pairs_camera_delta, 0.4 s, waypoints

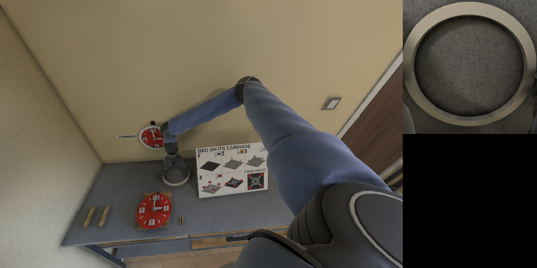R -170 261 982, 0 77 64, -100 3 -4, 152, tips 0 -106 168, 15 103 172, -15 103 172. Base. Camera 837, 0 -77 -63

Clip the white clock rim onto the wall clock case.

position x=+2 y=+3 z=+2 rotation rx=+0.3 ry=+0.1 rz=+0.0 thumb thumb_x=+0 thumb_y=+14 thumb_z=+7 index index_x=+0 index_y=-8 index_z=+3 middle middle_x=+0 middle_y=-8 middle_z=+2 | base forward=+0 left=+0 turn_left=+0.0
